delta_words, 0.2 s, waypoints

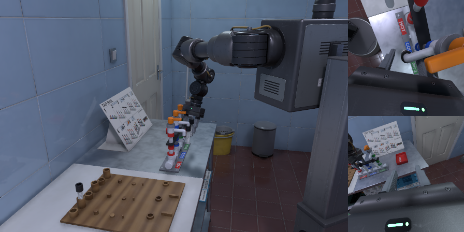R 472 389 1532, -86 35 37, 39 0 92, 48. L 70 523 1297, -25 93 -26, -73 0 68, 56. Camera 682, 0 33 94, 100 1 0

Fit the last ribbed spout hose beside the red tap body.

R right 0 L right 2 up 2 away 2 cw 2
